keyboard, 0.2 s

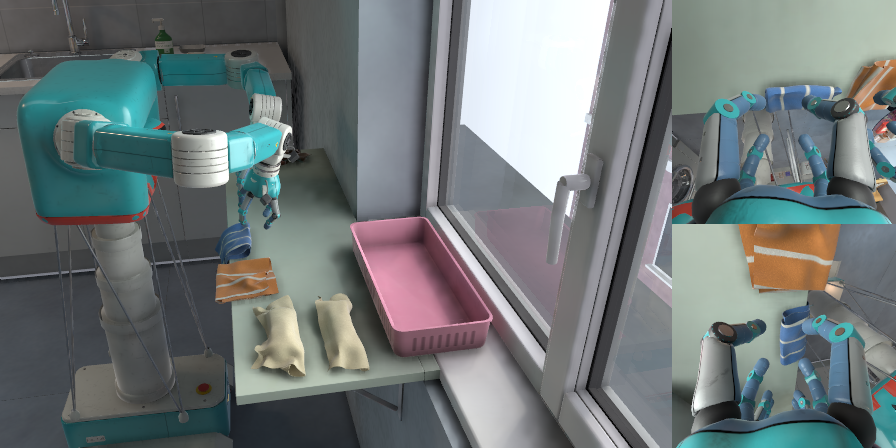R -192 655 1274, -24 97 10, -78 -25 57, 56, tips 0 -34 123, 35 0 123, 0 35 123, -35 0 123. L -214 654 1407, -19 97 -18, 82 5 -57, 56, tips 0 35 123, 35 0 123, 0 -35 123, -34 0 123. Base. Camera 768, 0 47 88, 100 1 0

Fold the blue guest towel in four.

R> a1 f2 w2 x1 thumb 0 3 1 index -3 0 0 middle 0 -3 0 ring 2 0 0 L> f2 x2 thumb 0 -3 0 index -2 0 0 middle 0 3 0 ring 3 0 0
